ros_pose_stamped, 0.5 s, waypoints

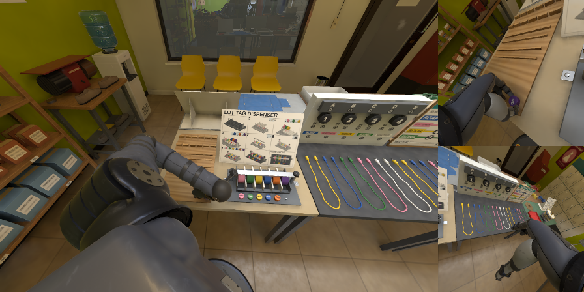R 532 -255 505, 0 0 -100, 100 0 0, 96, tips 15 -12 123, 21 106 124, 4 106 125, -13 107 122, -28 104 102. L 281 327 26, 0 -1 -100, 9 -100 1, 11, tips 15 -28 124, 15 -65 125, 7 -44 73, -10 -40 65, -21 -39 59. Base. Head 46 45. Camera 106 58 678, 49 50 -71, 72 -70 0
right_pose: {position: {x: 0.5323, y: -0.2553, z: 0.5050}, orientation: {x: -0.707, y: -0.707, z: 0.000, w: 0.001}}
right_gripper: {position: 0.0960}
right_thumb: {thumb_x: 0.0150, thumb_y: -0.0120, thumb_z: 0.1231}
right_index: {index_x: 0.0211, index_y: 0.1057, index_z: 0.1242}
right_middle: {middle_x: 0.0039, middle_y: 0.1063, middle_z: 0.1253}
right_ring: {ring_x: -0.0125, ring_y: 0.1067, ring_z: 0.1216}
right_little: {little_x: -0.0281, little_y: 0.1044, little_z: 0.1022}
left_pose: {position: {x: 0.2814, y: 0.3274, z: 0.0264}, orientation: {x: 0.999, y: 0.046, z: -0.002, w: 0.004}}
left_gripper: {position: 0.0113}
left_thumb: {thumb_x: 0.0151, thumb_y: -0.0285, thumb_z: 0.1244}
left_index: {index_x: 0.0151, index_y: -0.0655, index_z: 0.1252}
left_middle: {middle_x: 0.0066, middle_y: -0.0441, middle_z: 0.0732}
left_ring: {ring_x: -0.0097, ring_y: -0.0401, ring_z: 0.0648}
left_little: {little_x: -0.0214, little_y: -0.0394, little_z: 0.0588}
base: {forward: 0.0000, left: 0.0000, turn_left: 0.000}
head: {pan: 0.802, tilt: 0.794}

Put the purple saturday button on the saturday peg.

right_pose: {position: {x: 0.5324, y: -0.2554, z: 0.5050}, orientation: {x: -0.707, y: -0.707, z: 0.000, w: 0.001}}
left_pose: {position: {x: 0.3044, y: 0.3037, z: 0.0627}, orientation: {x: 0.999, y: -0.035, z: -0.002, w: 0.004}}
left_gripper: {position: 0.0000}
left_thumb: {thumb_x: 0.0161, thumb_y: -0.0395, thumb_z: 0.1214}
left_index: {index_x: 0.0161, index_y: -0.0562, index_z: 0.1229}
left_middle: {middle_x: 0.0067, middle_y: -0.0442, middle_z: 0.0673}
left_ring: {ring_x: -0.0096, ring_y: -0.0399, ring_z: 0.0591}
left_little: {little_x: -0.0208, little_y: -0.0395, little_z: 0.0542}
head: {pan: 0.799, tilt: 0.794}
